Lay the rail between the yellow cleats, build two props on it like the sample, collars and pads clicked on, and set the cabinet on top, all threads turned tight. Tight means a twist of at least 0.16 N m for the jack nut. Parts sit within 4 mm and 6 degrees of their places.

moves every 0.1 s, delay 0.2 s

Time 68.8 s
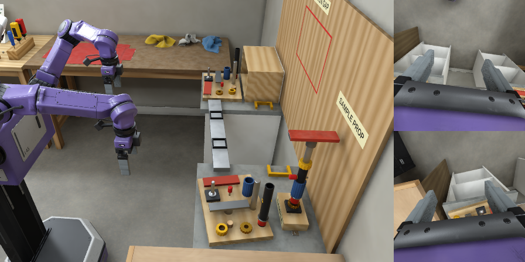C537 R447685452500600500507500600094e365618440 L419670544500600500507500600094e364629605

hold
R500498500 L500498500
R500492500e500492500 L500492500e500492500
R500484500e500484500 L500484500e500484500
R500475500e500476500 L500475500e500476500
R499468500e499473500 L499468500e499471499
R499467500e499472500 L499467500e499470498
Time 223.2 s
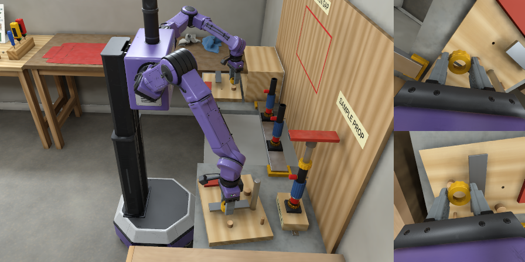C537 R533721442500600499481501598042e491600476 L560715658500600500462500592042e497640708

R527468557501504500500 L526448453500514500500
R529468556501505500500 L530449453500514500500
R530469556500505500500 L532451453500514500500
R531469556501505500500 L536454453499514499500e535477458
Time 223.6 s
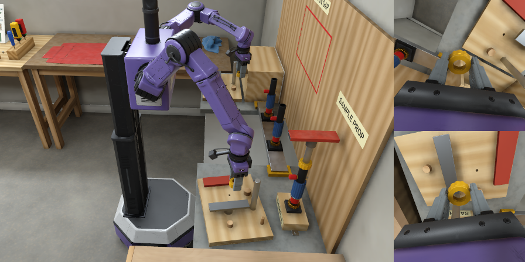C537 R540712457500600499485501599042e493594485 L566699645500600500474500597042e505633702

R531469556500505500500 L538457453499514499500e535481454
R532468556501505500500 L541461452499513499500e535485449
R532469555501505500500 L543466451500512499500e534488443
R533469555501505500500 L547475450500510499500e534495437
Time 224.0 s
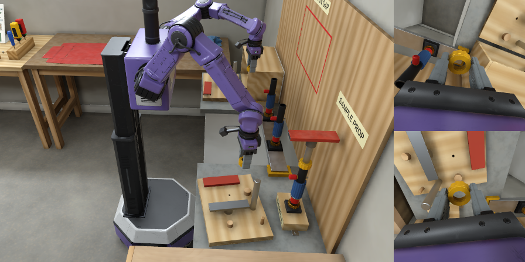C537 R551701477500600499491501600042e495588502 L578683628500600500492500600042e519623684

R534470554501505500500 L548485450500508499500e532502433
R535470554500505500500 L543502456e527510440
R535471554500504500500 L534515466500503499500e522516451
R535471555500504500500 L522521479
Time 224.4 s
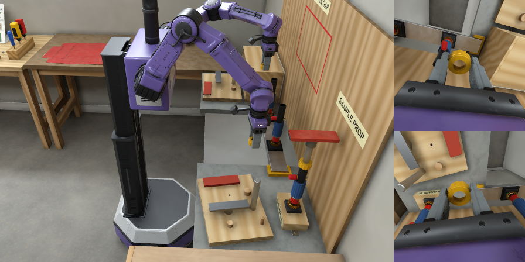C537 R561692493500600499496501600042e496587510 L591675614499600500502500600042e528622668

R535472555501504500500 L511519491
R536473555501504500500 L504512498
R537475555501503500500
R538478555
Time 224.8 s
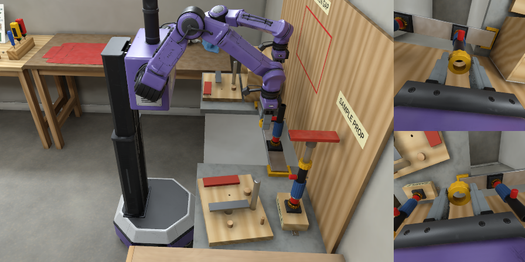C537 R574682512500600499502501600042e500589521 L600680605500600500504500600042e533627656

R539482555500502499500 L501501500
R540489555
R539498555
R532510546
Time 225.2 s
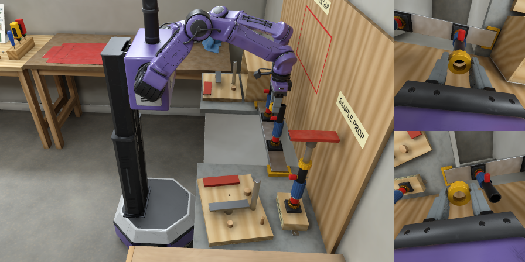C537 R585675527499600499504501600042e506593527 L600681605500600500504500600042e533627656

R524521535
R514523520
R506519509
hold
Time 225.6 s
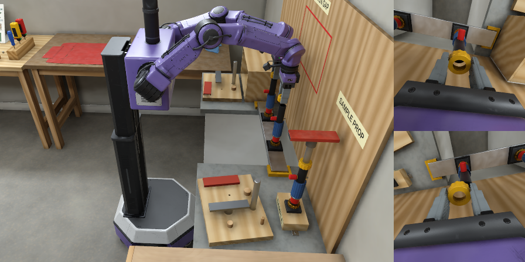C537 R596677543500600499505501600042e515603533 L600681605500600500504500600042e533627656

R500505500
hold
hold
hold
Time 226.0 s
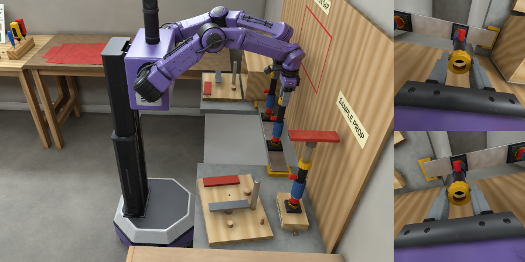C537 R597681545500600500505500600042e517606534 L600681605500600500504500600042e533627656

hold
R499501500 L499501500
R499503500 L500503500
R500505500 L500505500
R500506500 L500507500
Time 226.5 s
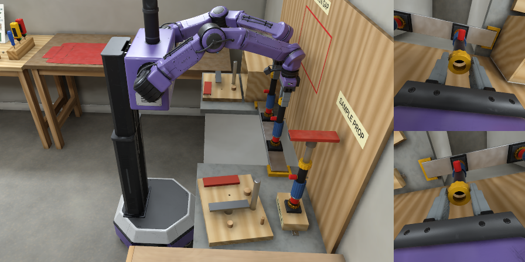C537 R597682545500600500505500600042e517606534 L600681605500600500504500600042e533627656

R500507500 L500507500
R500507499 L500507500
R500507499 L500507500
R500506500 L499507500
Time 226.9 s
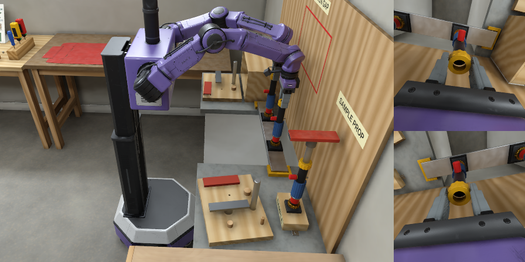C537 R598684545500600500505500600042e517607534 L600683605500600500504500600042e533628656

R500507500e503502495 L499508500
R500507500e503501493 L500508500
R500507500 L500508500
R499506500 L500507500
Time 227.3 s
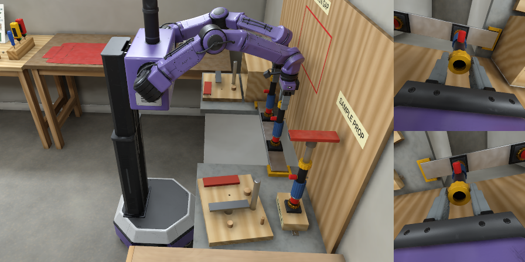C537 R598686545500600499505501600042e518607534 L600686605500600500504500600042e534628656

R499504500
hold
R500500500 L500500500
hold
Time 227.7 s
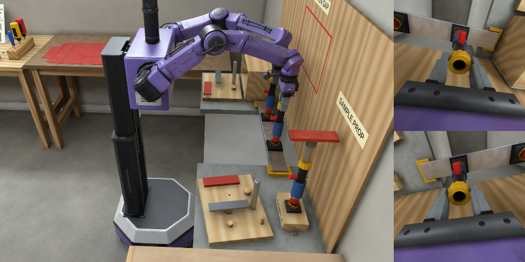C537 R597687545501600500505500600042e518607532 L600687605500600500504500600042e534629656

hold
hold
hold
hold
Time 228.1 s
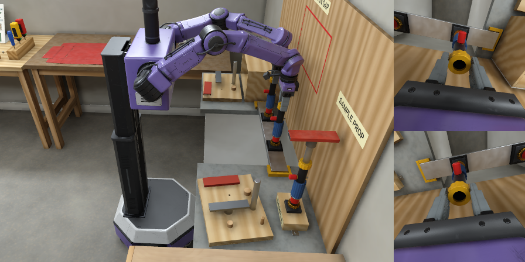C537 R597687545500600500505500600042e518607532 L600687605500600500504500600042e534629656

hold
R500501500
hold
R500502500
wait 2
L500501500
R500503500 L500504500
R500504500 L500506500
R500507500 L500508500
R501509500 L501511500
R501512500 L501513500
R502514500 L502516500
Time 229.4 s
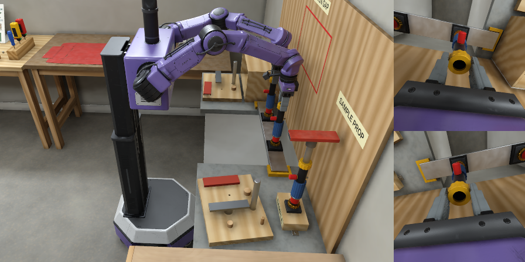C537 R597687545501600500505500600042e518608533 L600687605501600500504500600042e534629656

R502517500 L503518500
R502519500 L503520500
R502521500 L504522500
R503523499 L504524501
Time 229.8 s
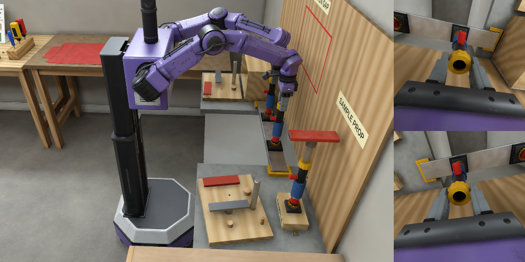C537 R597688545502600500505500600042e519608533 L599688605502600500504500600042e534629656

R503525499 L504524501
R503525499 L504524500
R502525500 L504523500500499502500
R502525500 L503525500500499502490
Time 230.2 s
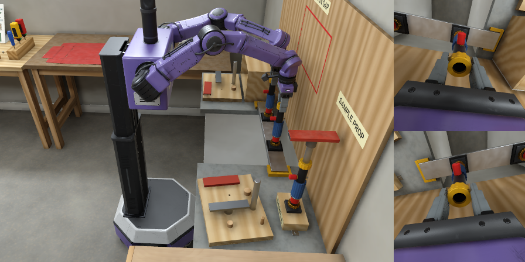C537 R597689545502600500505500600043e519608533 L599690605502600500505500600042e534630656

R506503500500500501500 L506504500500500501490
L505504500500500502490
hold
hold
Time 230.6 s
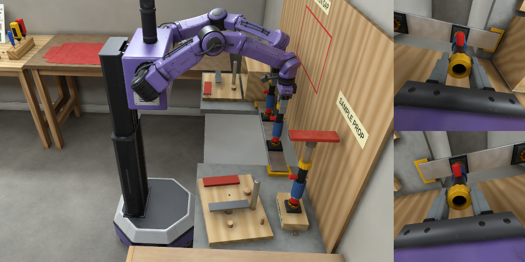C537 R597691545503600500505500600042e519609533 L599690605502600500504500600041e534630656

hold
R501503500
hold
hold
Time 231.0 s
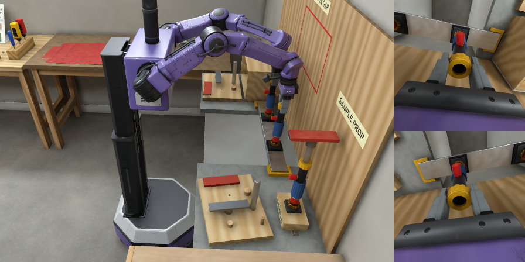C537 R598691545502600500505500600042e519609533 L600690605500600500504500600041e534630656

L501504500500501500500
L500504500500503500500
L501503500500506500500
L501503500500509500500
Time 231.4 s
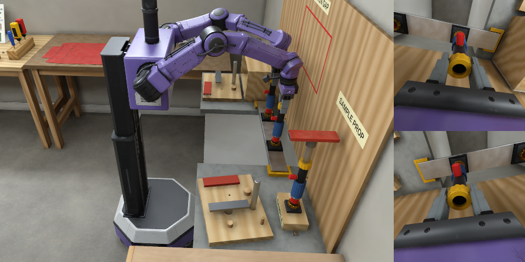C537 R598691545501600500505500600042e519609533 L600690605500600500505500600041e534629656

L501503500500509501500
L501503500500507500500
L501503500500505500500
hold
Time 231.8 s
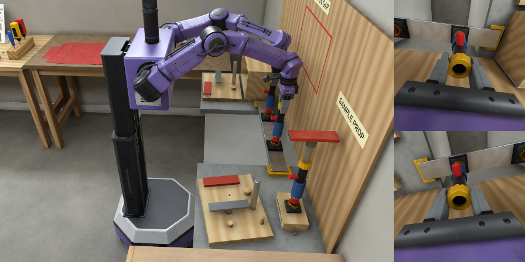C537 R598691545501600500505500600042e519609533 L600690605500600500513500599041e534630656

hold
hold
R501501500 L501501500
hold
hold
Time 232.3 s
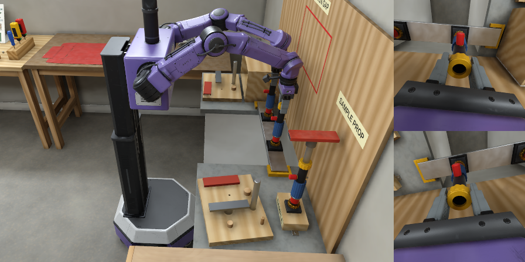C537 R598691545501600500505500600042e519609533 L600690605500600500516500599041e534630657

hold
R500500500 L500500500
hold
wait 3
R501500500500500500515 L500500500500500500516
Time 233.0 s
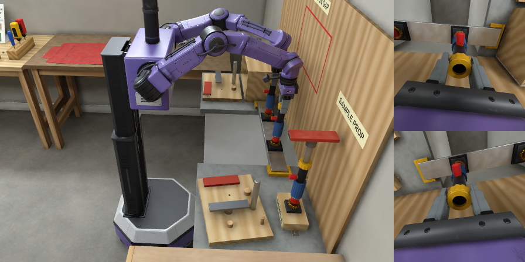C537 R598691545501600500505500600042e519608533 L600690605500600500516500599041e534630657

hold
hold
hold
R500499500 L500499500
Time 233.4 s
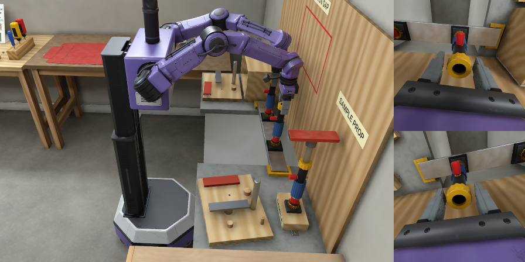C537 R598691545501600500505500600057e519609533 L600690605500600500516500599057e534630657

R500496500 L501495500
R500489498 L500487502
R498479496 L499475505
R493471488 L494468515
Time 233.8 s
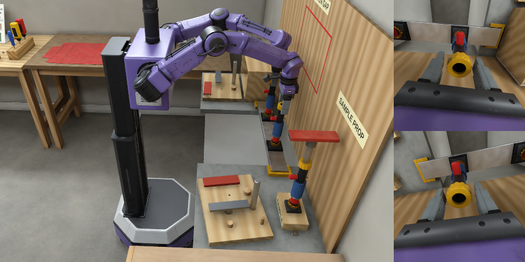C537 R598689545501600500505500600057e519608532 L600689605500600500516500599057e534629656

R484468476 L486467531e486484531
R475471463 L479473547500499500500e480486546
R468477452 L474482559e474491557
R465485447500500500497 L472491566500498501496e470496559
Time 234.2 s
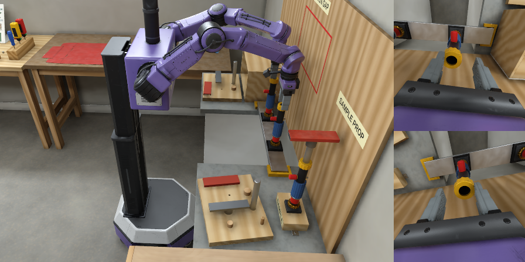C537 R595680539502600500505500600057e514601529 L597679613500600500516500599057e530624664

R464492442 L471499568500498501500e467502559
R464498441500500500496 L472505569500497501497e465507556
R464502440 L472510569500497501500e463511553
R465505440500500500497 L473513569501497501497e460514549
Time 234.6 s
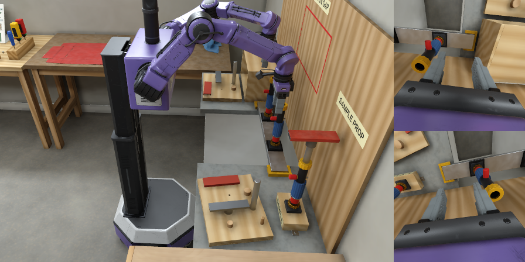C537 R585676523502600500505500600051e506593523 L590677631500600499514501599050e523623679

R467508439 L473515569501497501500e460517544
R469511439500500501497 L473516569501497501497e459520540
R471513438 L473515569500497501500
R472514438499500501497 L473515569500496500496
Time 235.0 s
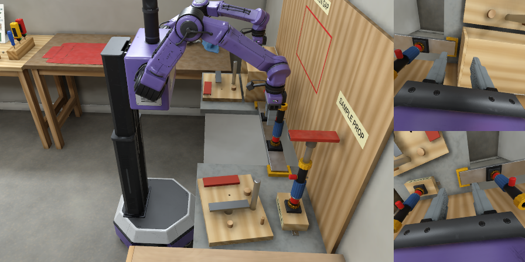C537 R574678504503600500505500600045e498587514 L581681653500600499511501599044e511627695

R474515437 L473515568
R476517437499500500497 L472517568501497500500
R480519437 L472520567501497501500
R483522436 L474525561501497501500
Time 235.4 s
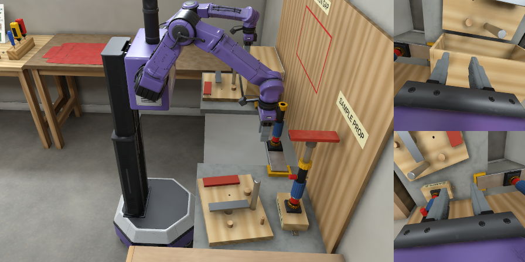C537 R564683481502600500505500600039e493587501 L572686678501600499507501600040e493636709

R488525436 L478531552
R492528441 L484533538501499501497
R497531451 L490528523501499501497
R500531465 L496520511
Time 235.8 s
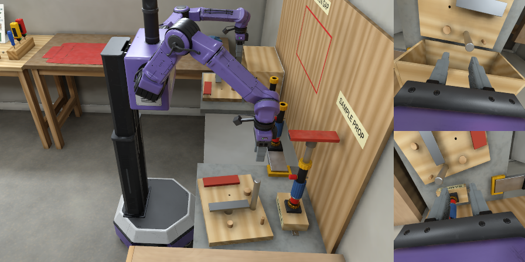C537 R559691461502600500505500600039e493591490 L565695696500600499504501600037e483643713

R501525479
R501517490 L500505501500500500500
hold
hold
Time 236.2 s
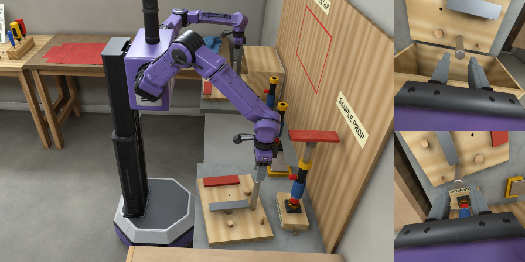C537 R559699452502600500505500600039e496596485 L564700698499600500504500600037e481645714

hold
hold
hold
R500504500 L500504500
R500510501 L500510500
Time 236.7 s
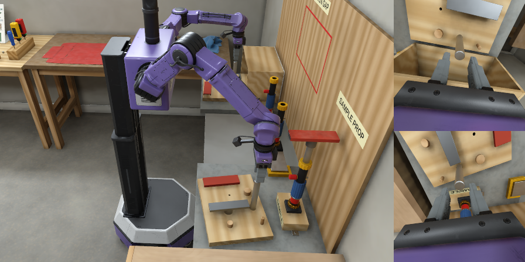C537 R559700452502600499505500600039e497598484 L564700699500600500504500600037e481645714

R500522501 L500522501
R500533501 L501533500
R500538500 L501537500
R500536500 L500536500
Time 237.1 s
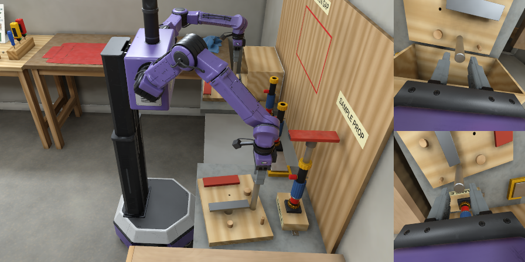C537 R559704452502600499505500600039e498599484 L564704699499600500504500600037e481645714

R500527500 L500527500
R500517500 L499519500
R500509500
hold
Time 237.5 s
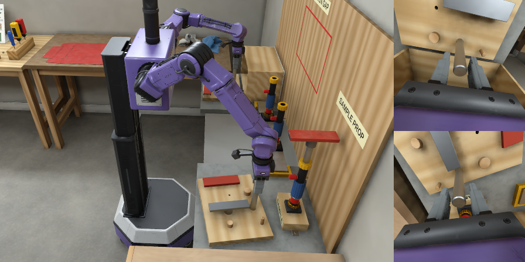C537 R559716452502600500505500600039e502605481 L564715699499600500504500600037e483646714

L500501500
R500500499500500500461 L500500500500500500463
hold
hold
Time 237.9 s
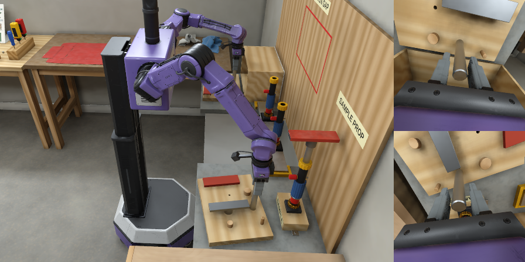C537 R559717452502600499505500600039e503605481 L564716699499600500504500600036e483646713

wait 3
R500495500 L500496500
R500489501 L500490500
R499477502 L500479499
R499467504 L499469497
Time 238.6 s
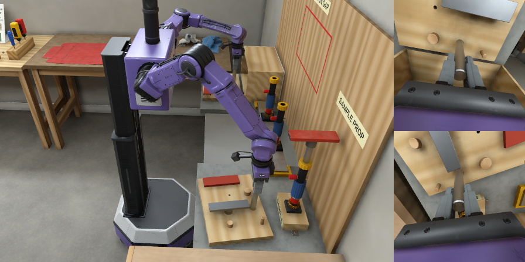C537 R559716452502600500505500600021e502605481 L564716699499600500504500600022e483646714

R500457514 L497458490
R501452527 L495452480
R503451540 L494449469
R506452549 L495448460
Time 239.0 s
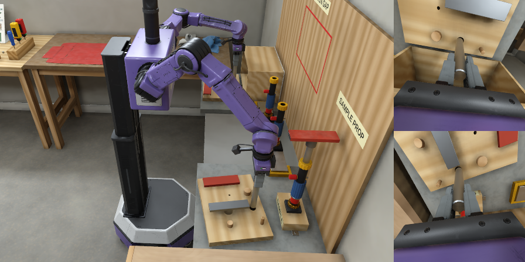C537 R559706455502600499505500600021e498598485 L564706697500600500504500600022e481645714

R510453554 L497449454
R513454555 L500449450e518483494
R515455556501500501500 L503451448e523479491
R517455556 L506453447
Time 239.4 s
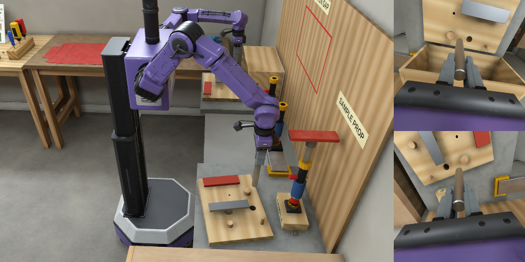C537 R561690470502600499505501600021e494589496 L562690685500600500504500600022e484641713

R520456556 L509454446
R522455555 L512454446
R524456555 L516455447
R525456554 L519457447
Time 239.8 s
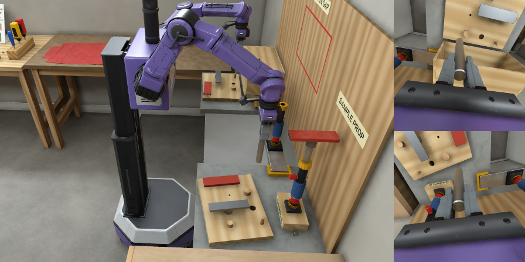C537 R566678485501600499505501600021e493585504 L564676670499600500504500600022e491635710

R527457553 L522458447
R528457553 L525460447e534467460
R530459553 L528461447e534470456
R531460554 L531464447e534474451
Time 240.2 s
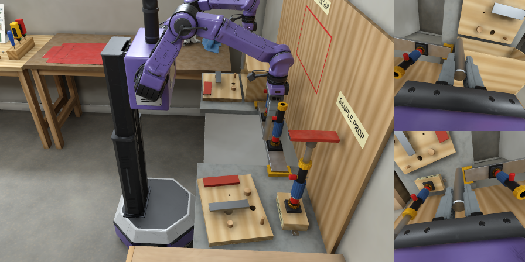C537 R574663502501600500505500600021e494585513 L569662653499600500504500600022e502622700

R532463555 L534467448
R533467556 L537470448
R534475558 L539475447
R533485558 L541480446
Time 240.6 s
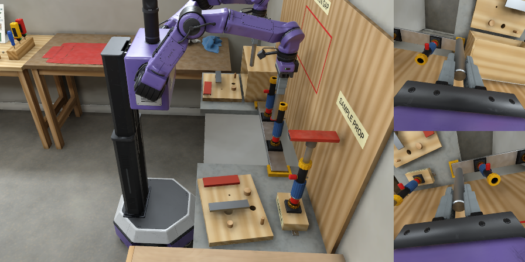C537 R586649522501600500505500600021e503590522 L580649634499600500504500600022e516611680

R528501552 L542489446e531503427
R521514542 L541498447e529513425
R513519527 L533511455
R506516514 L524520464
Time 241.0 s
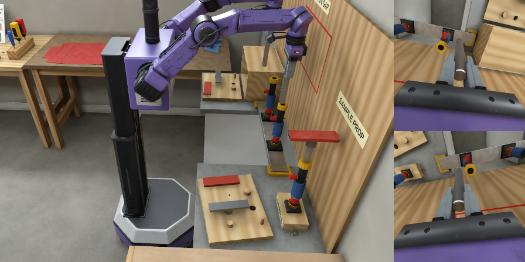C537 R596645540501600500505500600021e514601529 L593643617499600500504500600022e525610656

R501509505 L513521478
L506517490
L502511498
hold
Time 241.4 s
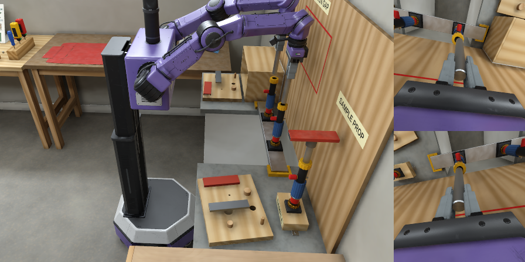C537 R599650544501600500505500600021e515603531 L600648605499600500504500600022e529614645

hold
R500500499
hold
L499499500
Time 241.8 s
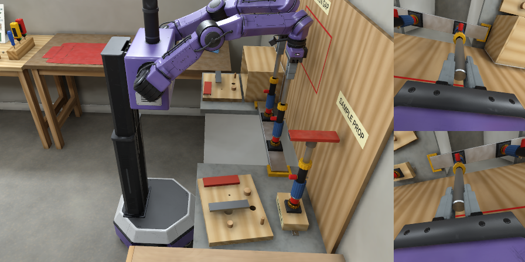C537 R598650545501600500505500600021e515603531 L601651605499600500504500600022e530615645

hold
L499499501
L499499501
hold
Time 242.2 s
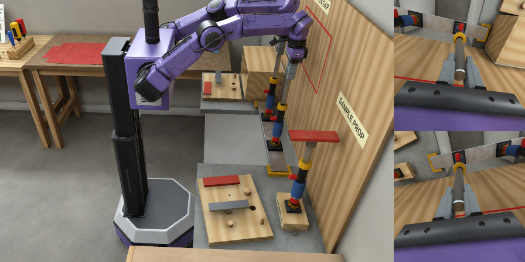C537 R598651545501600500505500600021e515603531 L601651605499600500504500600022e530615645

hold
L499499500
R499501501 L498501500
R498503501 L497503500
R498505501 L497505500
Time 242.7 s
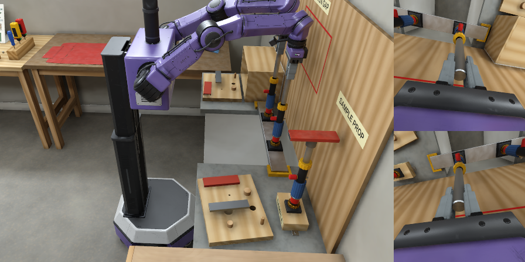C537 R598651545501600500505500600021e515603531 L601651605499600500504500600022e530615645

R499505501 L498506500
R499505500 L499507500
R500504500 L499507499
R500505500
